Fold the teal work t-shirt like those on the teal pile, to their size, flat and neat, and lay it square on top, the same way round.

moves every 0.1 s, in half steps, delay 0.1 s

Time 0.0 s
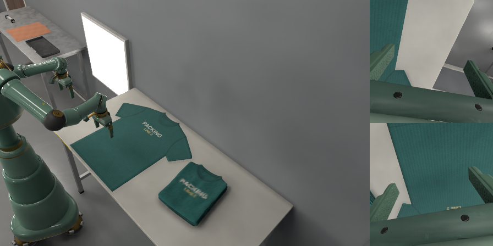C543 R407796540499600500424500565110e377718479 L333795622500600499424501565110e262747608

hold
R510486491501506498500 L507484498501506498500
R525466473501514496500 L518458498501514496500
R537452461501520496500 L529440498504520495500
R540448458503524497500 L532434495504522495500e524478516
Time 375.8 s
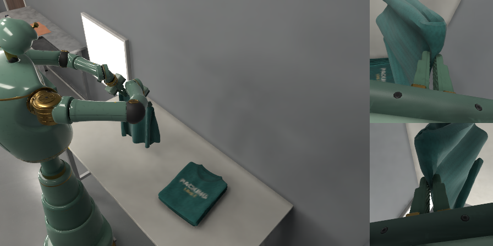C543 R461760562512586549450548428007e464690466 L435760580542586529549452572007e351719603

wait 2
R500498500495502496500 L499498502503496503500
R502498501493504491500 L499498502503494508500
R503498499492506488500 L499498502506492511500
R501498498492508488500 L499500502510492513500
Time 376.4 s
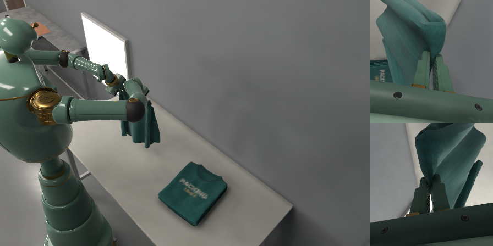C543 R461760562515587547450548428007e464690468 L435760580540587530549452573007e352718602

R501498498491508486500 L498498499509492514500
R501498498491508486500 L496498500509490514500
R501498498494506489500 L496498500507492509500
R503498499495506492500 L497498501504496506500
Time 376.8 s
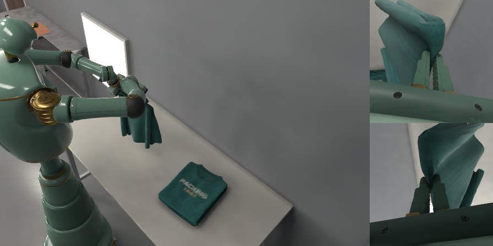C543 R461760562525588540451548427007e463688472 L435760580529588538549452573007e358716598

R501498498 L497498501503498503500
hold
hold
hold
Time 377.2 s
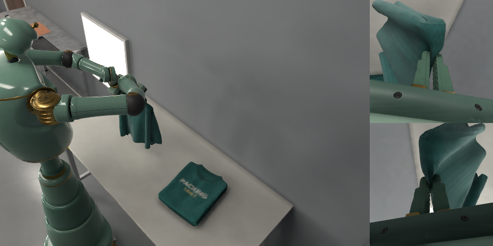C543 R462760562529588538450548427007e463688474 L435760580526588540549452573007e359715596

hold
hold
hold
hold
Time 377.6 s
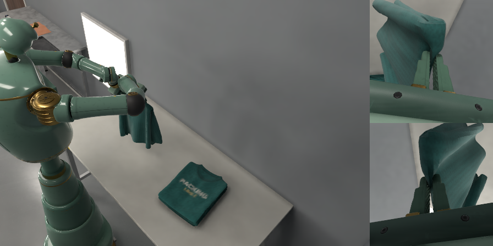C543 R462760561529588538450548427007e463688474 L435760580526588541549452572007e359715596

hold
hold
hold
hold
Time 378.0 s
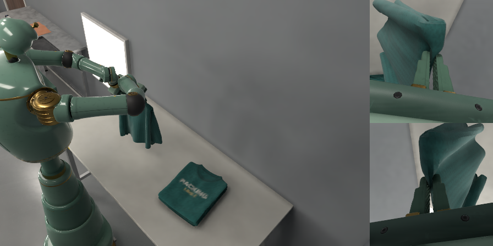C543 R462760561529588538450548427007e463688474 L435760580526588541549452572007e359715596

hold
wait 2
R501500498501498503500
R501500498504498506500 L498498499500502500500
R499502497507498509500 L498496499
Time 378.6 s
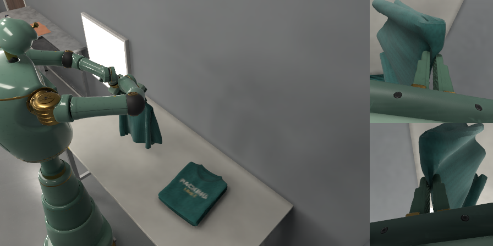C543 R462760562528588538451548427007e463688474 L435760580526588541549452572007e359715596

R499502497507496509500 L498496499502504501500
R501502498507496509500 L498496499
R500502500506498507500 L498496499500502500500
hold
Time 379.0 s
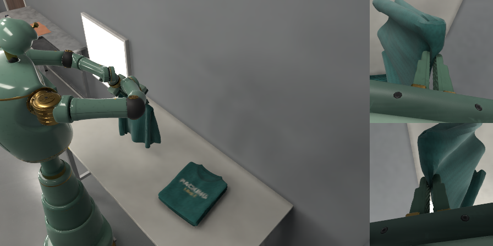C543 R462761561522588543449548429007e463689470 L435759580527587540551452571007e359715597

hold
hold
hold
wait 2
B500499500
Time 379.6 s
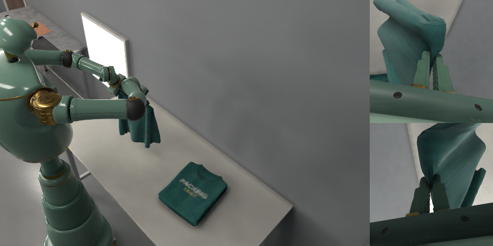C543 R462761562520587544448548429007e464690470 L435759580527588540551452571007e359715597

B501495499
B502489498
B502483497
B503477497
